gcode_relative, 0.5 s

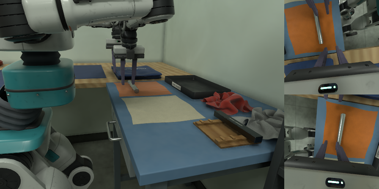R 369 113 871, 2 17 -99, 100 -6 1, 36. L 360 281 892, -2 -20 -98, -100 6 0, 36. Base. Camera 163 -715 1087, 30 90 -31, 95 -31 3

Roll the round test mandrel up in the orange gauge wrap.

T1 G91 G1 X-14.0 Y-9.4 Z-15.9 A1.8 B0.1 C0.4 S36.4
T2 G91 G1 X-2.9 Y-40.0 Z-35.0
